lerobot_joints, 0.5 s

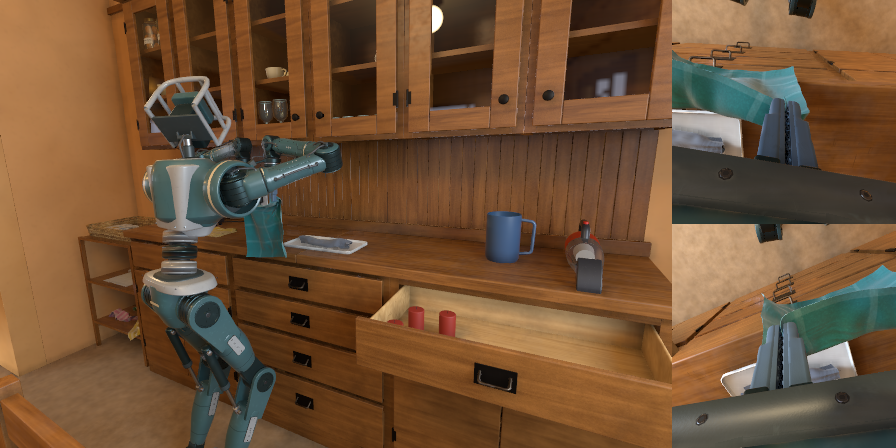R joints 108 34 -80 121 -62 99 -89, 305 -90 423, -7 -1 -100, -1 100 -1, 2. L joints 106 34 -77 122 117 -101 92, 303 92 424, -7 -1 -100, 0 100 -1, 2. Torso joints 438. Base. Camera -624 -1186 599, 75 63 -20, 64 -77 -3
{"right_j1.pos": 108.2, "right_j2.pos": 33.8, "right_j3.pos": -79.7, "right_j4.pos": 121.2, "right_j5.pos": -62.4, "right_j6.pos": 99.3, "right_j7.pos": -89.5, "right_grip.pos": 2, "left_j1.pos": 106.0, "left_j2.pos": 33.8, "left_j3.pos": -77.2, "left_j4.pos": 121.6, "left_j5.pos": 117.1, "left_j6.pos": -100.5, "left_j7.pos": 92.2, "left_grip.pos": 2, "t1.pos": 438.4, "forward.pos": 0.0, "left.pos": 0.0, "turn_left.pos": 0.0}

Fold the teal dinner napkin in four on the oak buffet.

{"right_j1.pos": 108.2, "right_j2.pos": 33.4, "right_j3.pos": -79.8, "right_j4.pos": 120.9, "right_j5.pos": -62.4, "right_j6.pos": 99.2, "right_j7.pos": -89.4, "right_grip.pos": 3, "left_j1.pos": 105.9, "left_j2.pos": 34.3, "left_j3.pos": -77.1, "left_j4.pos": 121.8, "left_j5.pos": 117.1, "left_j6.pos": -100.5, "left_j7.pos": 91.9, "left_grip.pos": 3, "t1.pos": 438.5, "forward.pos": -0.5, "left.pos": 15.0, "turn_left.pos": 1.0}
